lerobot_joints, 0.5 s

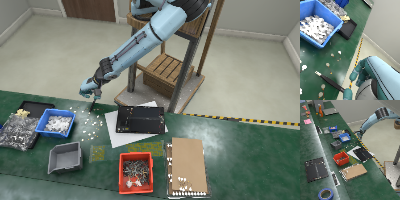R joints -58 66 -51 123 60 10 33, 715 -35 35, 0 0 -100, 45 -89 0, 10, tips 18 29 107, 18 65 108, 6 44 74, -10 40 66, -21 39 59. Torso joints 591. Camera 1018 480 765, -51 -30 -80, -56 83 4
{"j1.pos": -57.8, "j2.pos": 65.9, "j3.pos": -51.2, "j4.pos": 123.3, "j5.pos": 60.2, "j6.pos": 9.6, "j7.pos": 33.0, "grip.pos": 10, "thumb_x.pos": 17.8, "thumb_y.pos": 29.3, "thumb_z.pos": 106.8, "index_x.pos": 17.6, "index_y.pos": 64.5, "index_z.pos": 108.0, "middle_x.pos": 6.5, "middle_y.pos": 43.8, "middle_z.pos": 74.1, "ring_x.pos": -9.7, "ring_y.pos": 40.2, "ring_z.pos": 65.7, "little_x.pos": -21.3, "little_y.pos": 39.4, "little_z.pos": 59.1, "t1.pos": 591.4}

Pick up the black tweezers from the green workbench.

{"j1.pos": -58.6, "j2.pos": 65.0, "j3.pos": -52.5, "j4.pos": 124.1, "j5.pos": 59.5, "j6.pos": 10.3, "j7.pos": 33.0, "grip.pos": 11, "thumb_x.pos": 17.8, "thumb_y.pos": 28.3, "thumb_z.pos": 107.8, "index_x.pos": 17.6, "index_y.pos": 65.5, "index_z.pos": 110.0, "middle_x.pos": 6.5, "middle_y.pos": 43.9, "middle_z.pos": 74.3, "ring_x.pos": -9.7, "ring_y.pos": 40.0, "ring_z.pos": 65.2, "little_x.pos": -21.0, "little_y.pos": 39.4, "little_z.pos": 59.2, "t1.pos": 591.3}
